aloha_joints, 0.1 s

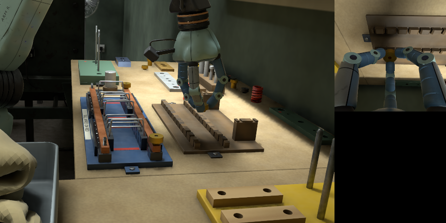R joints 45 10 83 18 68 -109, 437 -320 89, 20 -2 -98, 49 87 8, 20, tips 0 -18 146, 16 9 146, -15 9 146. Torso joints 21. Base. Camera 171 -1050 304, 25 92 -30, 97 -24 7
[0.780, 0.167, 1.457, 0.315, 1.193, -1.897, 0.14, 0.000, -0.018, 0.146, 0.016, 0.009, 0.146, -0.015, 0.009, 0.146, 0.021, 0.000, 0.000, 0.000]

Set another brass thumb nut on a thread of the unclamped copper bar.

[0.899, 0.153, 1.471, 0.341, 1.266, -2.107, 0.04, 0.000, -0.009, 0.141, 0.002, 0.001, 0.139, -0.002, 0.001, 0.140, 0.021, 0.000, 0.000, 0.000]
